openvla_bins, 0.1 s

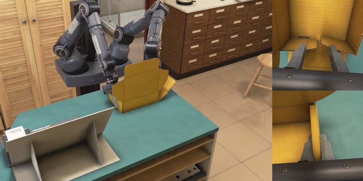R -96 76 1679, 27 96 3, -87 25 -42, 10. L 82 -35 1758, -1 84 54, -47 -48 74, 44. Base. Camera 1884, 2 -84 -54

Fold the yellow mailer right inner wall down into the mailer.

128 128 127 126 127 130 46 128 128 128 128 128 128 104 128 128 128
